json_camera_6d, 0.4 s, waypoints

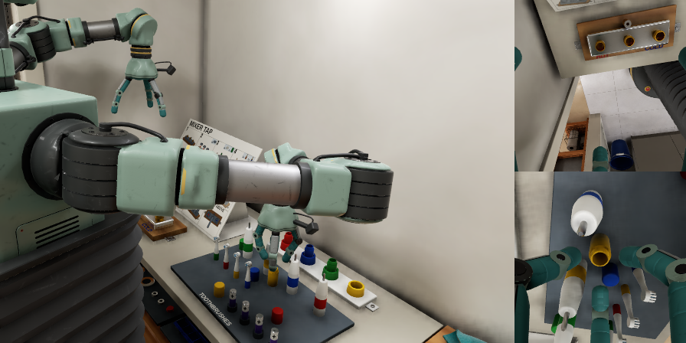R 41 206 948, -7 94 34, -93 6 -35, 41, tips 0 -28 147, 25 14 147, -25 14 147. L -348 -192 1219, -7 94 34, 85 23 -47, 142, tips 0 82 147, 71 -41 147, -71 -41 147. Base. Camera 593, 7 -94 -34
{"right": {"position": [0.041, 0.206, 0.948], "rotation": [0.353, 0.342, -0.871, -0.933, 0.062, -0.354], "gripper": 0.041, "thumb": [0.000, -0.028, 0.147], "index": [0.025, 0.014, 0.147], "middle": [-0.025, 0.014, 0.147]}, "left": {"position": [-0.348, -0.192, 1.219], "rotation": [0.520, -0.255, 0.815, 0.851, 0.230, -0.471], "gripper": 0.142, "thumb": [0.000, 0.082, 0.147], "index": [0.071, -0.041, 0.147], "middle": [-0.071, -0.041, 0.147]}, "base": [0.000, 0.000, 0.000]}

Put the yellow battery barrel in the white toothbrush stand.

{"right": {"position": [0.039, 0.238, 0.960], "rotation": [0.354, 0.341, -0.871, -0.933, 0.062, -0.354], "gripper": 0.026, "thumb": [0.000, -0.020, 0.147], "index": [0.017, 0.010, 0.147], "middle": [-0.018, 0.010, 0.147]}, "left": {"position": [-0.348, -0.192, 1.219], "rotation": [0.520, -0.254, 0.815, 0.851, 0.229, -0.472], "gripper": 0.142, "thumb": [0.000, 0.082, 0.147], "index": [0.071, -0.041, 0.147], "middle": [-0.071, -0.041, 0.147]}, "base": [0.000, 0.000, 0.000]}
